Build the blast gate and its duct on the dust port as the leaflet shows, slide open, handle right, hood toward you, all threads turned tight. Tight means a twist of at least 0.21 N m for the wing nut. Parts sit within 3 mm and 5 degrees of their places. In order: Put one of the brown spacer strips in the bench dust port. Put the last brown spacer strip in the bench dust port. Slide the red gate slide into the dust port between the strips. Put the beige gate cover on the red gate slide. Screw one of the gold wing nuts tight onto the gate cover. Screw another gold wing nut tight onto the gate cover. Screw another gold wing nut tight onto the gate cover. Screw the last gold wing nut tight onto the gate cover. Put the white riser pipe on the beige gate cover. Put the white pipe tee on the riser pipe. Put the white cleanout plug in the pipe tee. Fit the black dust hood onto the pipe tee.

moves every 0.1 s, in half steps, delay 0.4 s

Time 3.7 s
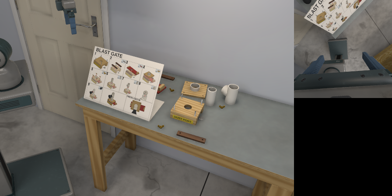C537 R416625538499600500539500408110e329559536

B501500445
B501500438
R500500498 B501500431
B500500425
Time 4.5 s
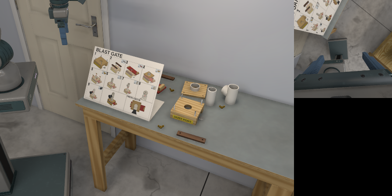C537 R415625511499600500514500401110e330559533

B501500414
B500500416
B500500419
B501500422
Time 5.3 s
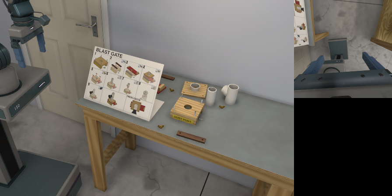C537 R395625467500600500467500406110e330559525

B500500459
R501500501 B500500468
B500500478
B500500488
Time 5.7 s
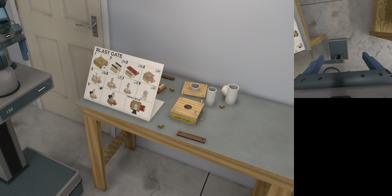C537 R383625454500600500451500413110e329559522

R501500501 B503500496
B509500499
B518500499
B528500497
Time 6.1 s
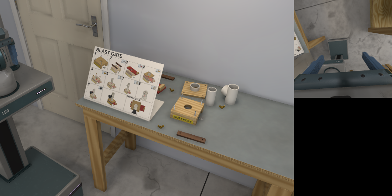C537 R375625448500600500443500418110e328559521

B537500496
B546500494
B553500493
B560499492
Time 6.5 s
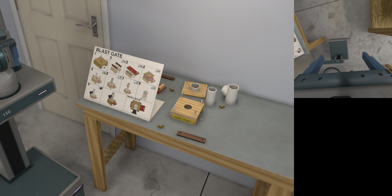C537 R378625446500600500442500418110e331559519

B565499491
B569499492
B571500493
B573500492
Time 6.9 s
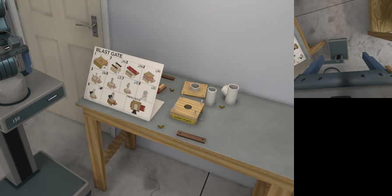C537 R394625433500600500441500419110e345559508

B573499491
B571499490
B567499492
B563500494
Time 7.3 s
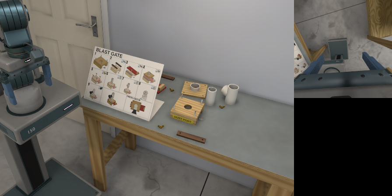C537 R415625414500600500439500421110e367559492

B558500494
B551500494
B543500493
B535500495
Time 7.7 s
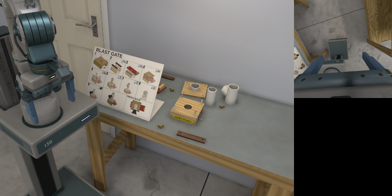C537 R436625395500600501437500422110e391559473

B526500497
B516500498
hold
B502500504
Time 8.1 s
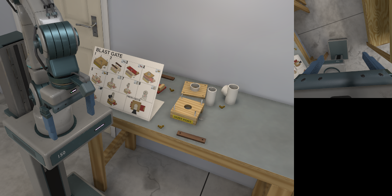C537 R450625381500600501436500423110e407559459

B502500511
B505500520
B507500527
B509500534
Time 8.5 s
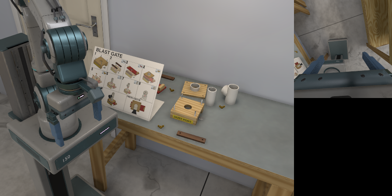C537 R454625377500600501435500424110e413559454

B510500540
R502500501 B512500547
B514501553
B516501559
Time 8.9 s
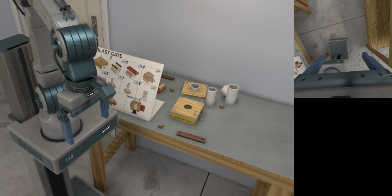C537 R460625379500600500440500420110e415559454

B517501564
B519501568
B520501573
B521501577
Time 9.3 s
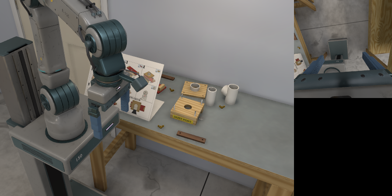C537 R474625384500600500449500414110e420559453

B522502581
B523502585
R501500502 B523502587
B523502587
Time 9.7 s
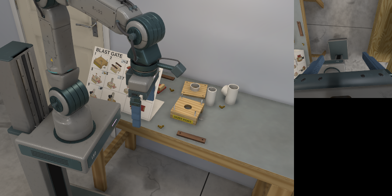C537 R497625397499600500470500405110e429559452

B524502588
B524502589
B524502589
B524502589
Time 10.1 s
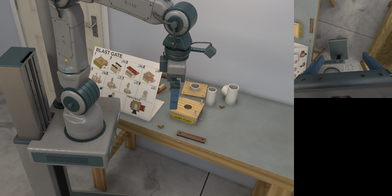C537 R519625417499600500494500400110e439559454

B523502587
B523502584
B522502581
B521502578
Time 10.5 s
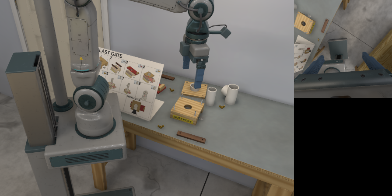C537 R536625443499600500519500402110e449559458

B520502574
B519502569
B518502564
B516502559
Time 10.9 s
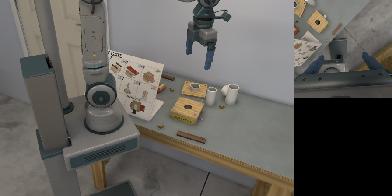C537 R545625471499600500542500409110e457559465

B515501553
R501500498 B513501547
B511501542
B509501536
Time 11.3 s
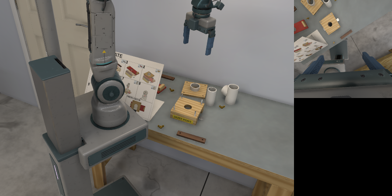C537 R547625495499600500559500420110e463559472

B508501528
B506501521
B504501514
R499500497
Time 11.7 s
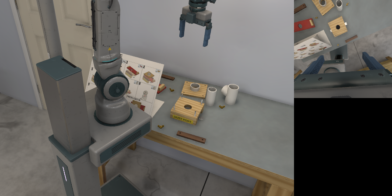C537 R547625511499600500570500428110e466559477

hold
hold
hold
hold
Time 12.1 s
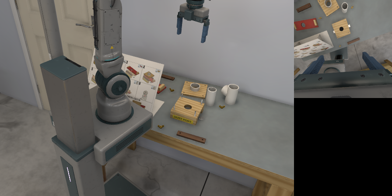C537 R546625518500600500573500432110e467559480

B500500500 E496506
E483526
E465555
E450578
E448580
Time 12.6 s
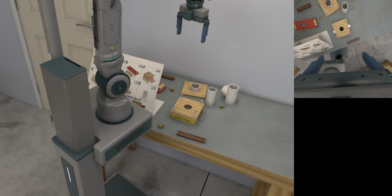C537 R546625517500600500573500432110e467559480

E461560
hold
hold
hold
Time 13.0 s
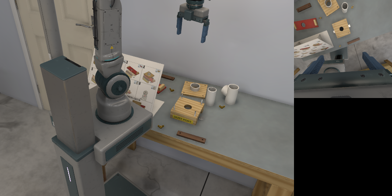C537 R546625517500600500573500432110e467559480

hold
hold
hold
R504528491501510503481
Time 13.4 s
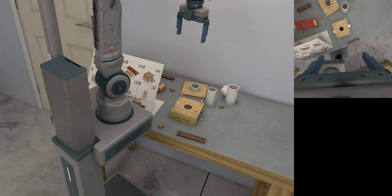C537 R546625517500600500573500432110e467559480

R507560481500520504460
R511588472502530505470
R509600469502536505478
R509608465502540507500
R512610464501540509500
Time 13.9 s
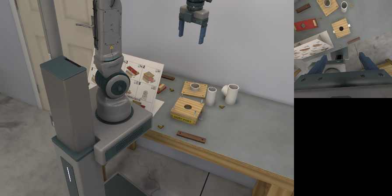C537 R546629516498600500570501429076e467559480

R513610464501540509500
R511610466501538509500
R511610466500538506500
R511610466499538508500
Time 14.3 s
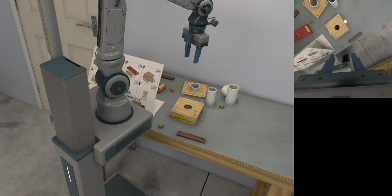C537 R547647511495600502553504415048e473559482

R512608464499538508500
R512610464499540508500
R511610466497540507500
R511610466496538509500
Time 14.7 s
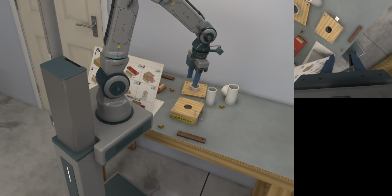C537 R550673502489599505523507403048e486561487

R511608466496538509500
R511608466496538509500
R511608466496538509500
R509604469496534509500
